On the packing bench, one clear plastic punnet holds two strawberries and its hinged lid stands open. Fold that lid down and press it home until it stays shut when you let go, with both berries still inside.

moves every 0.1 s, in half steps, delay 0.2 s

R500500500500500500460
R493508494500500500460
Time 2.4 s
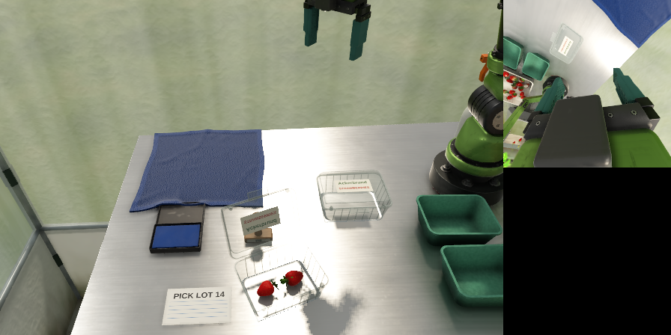C540 R535582435500600500427500569094e611540434

R483520486500502500460
R468536473500504500500
R455552463500506500460
R448560458500508500460
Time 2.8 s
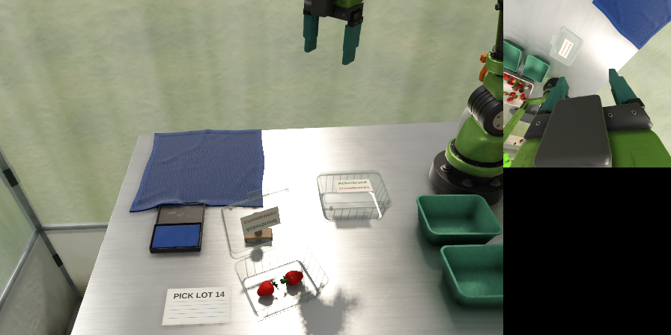C540 R531586431500600500428500570064e608541433

R446562454500506500460
R445564455501506502460
R446566454499506503463
R446566454498506501500
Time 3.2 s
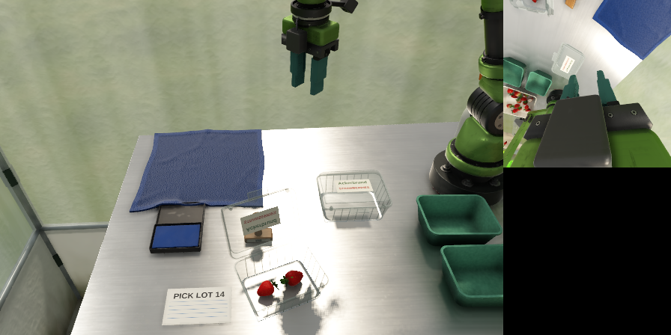C540 R518602421500600500433500574016e597544430

R446566452500506500500
R446566454500508500500
R448568453499508503500
R451570454499506503500
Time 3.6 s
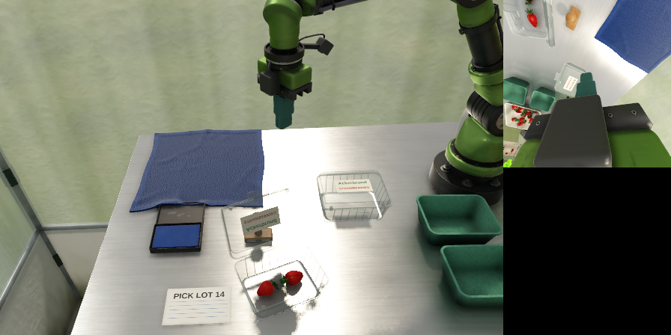C540 R508615411501600500436500577000e584551426

R451570454500506500500
R454568455500506500500
R459566457499506503500
R467556465499506503500
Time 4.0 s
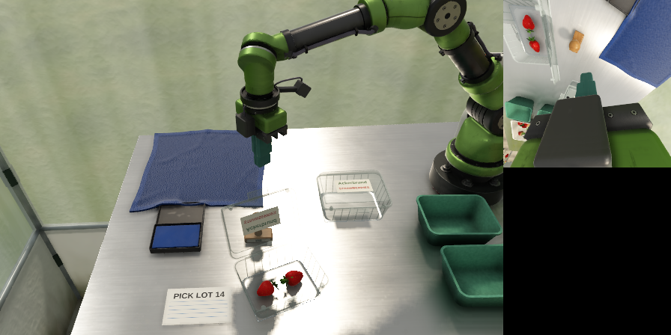C540 R496632400501600500440500580000e572562420

R475542474500504500500
R485524485500502500500
R493510494
hold
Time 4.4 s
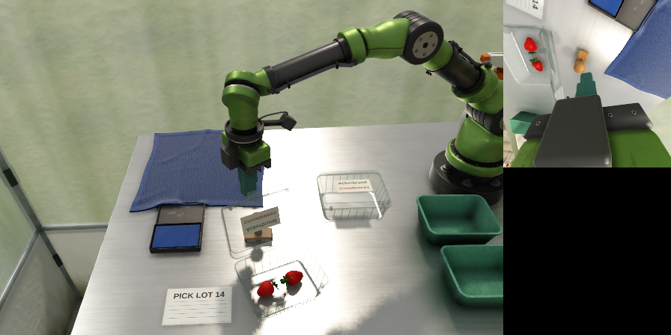C540 R492639395500600500443500582000e566570417

R500498500
hold
hold
R512492488
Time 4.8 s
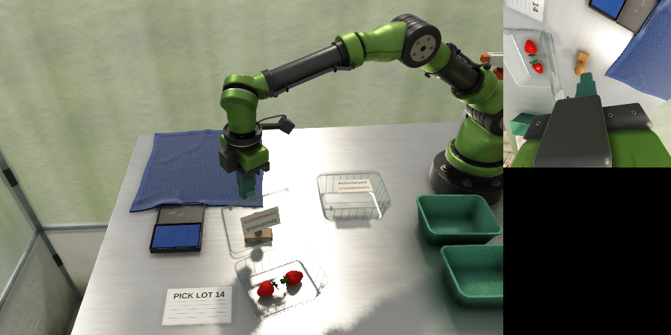C540 R492640395500600500443500582000e566570417

R522486477
R523482468
R518478466
R516478462
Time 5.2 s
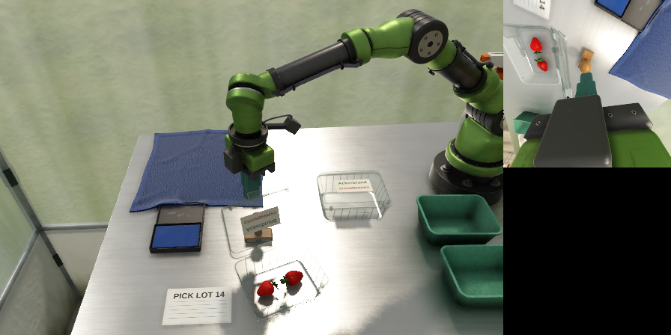C540 R496636390500600500443500582000e568567415

R517480460
R520484452
R522488446
R524498441
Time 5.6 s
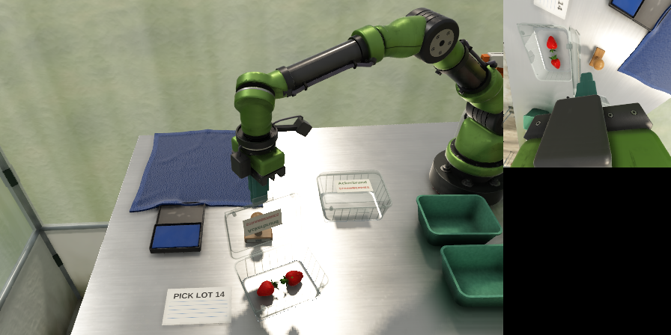C540 R499633382500600500443500582000e571566411

R524510441
R524522441
R524530441
R522540446
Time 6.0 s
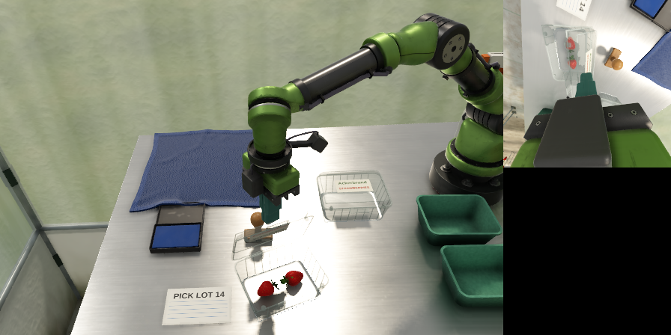C540 R504634369500600500442500582000e572567405

R519550454
R514552463
R512550473
R507542481
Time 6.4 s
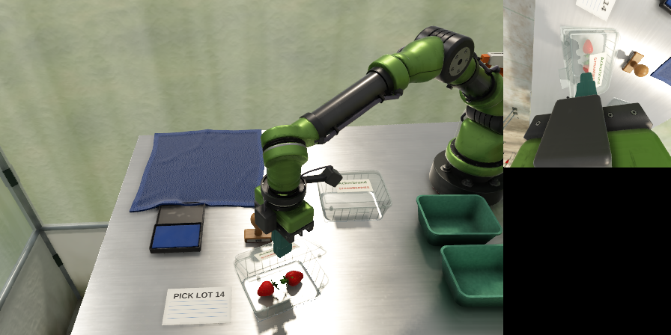C540 R509646358500600500443500582000e572571400

R504534489
R502524495
R501520497
R502516499
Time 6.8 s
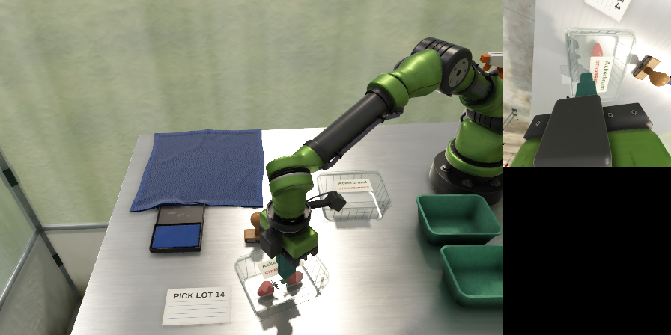C540 R510653355500600500443500582000e571574398

R500514500
hold
hold
R501480502
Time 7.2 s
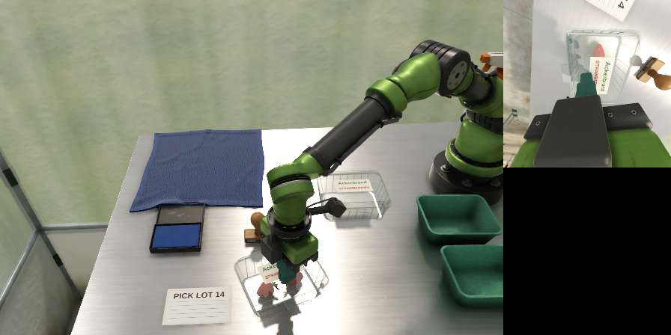C540 R510654355500600500443500582000e571574398

R506454504500500500540
R516426511500500500540
R529414520500500500540
R542416530500500500540
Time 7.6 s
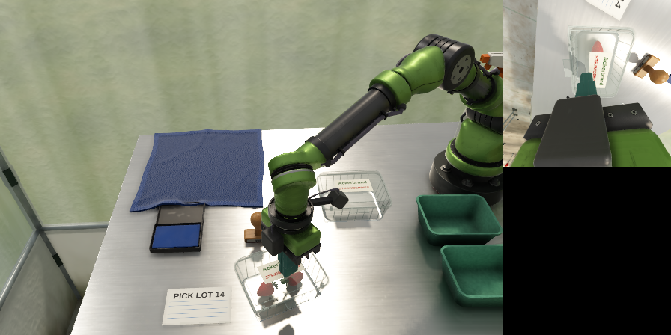C540 R512645356500600500443500582000e574570399

R550428534500500500540
R548448533500500500540
R541466528502500499540
R523484516502502499540
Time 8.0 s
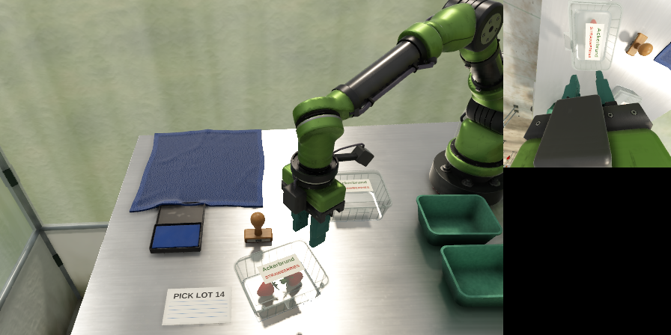C540 R521630363499600499442500582048e585556407

R507494506500502500532
hold
hold
hold
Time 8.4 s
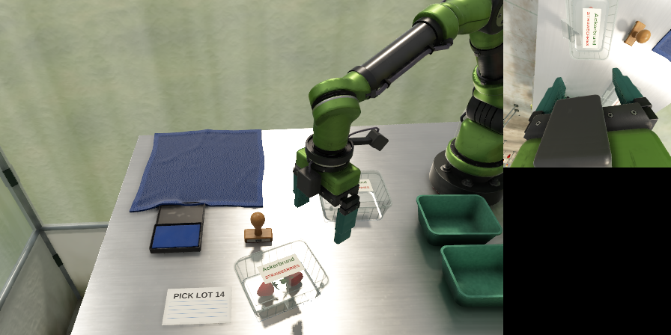C540 R524627365499600500443500582094e588554408

hold
hold
hold
hold
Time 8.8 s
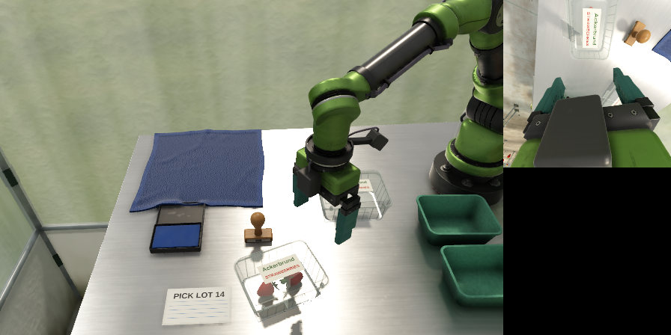C540 R524627365500600500443500582094e587554408

hold
hold
hold
hold
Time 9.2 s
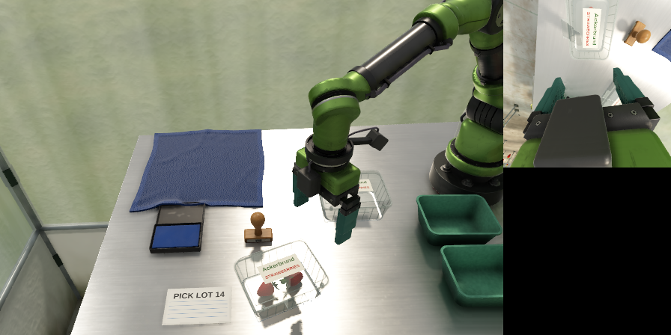C540 R524627365500600500443500582094e587554408

done
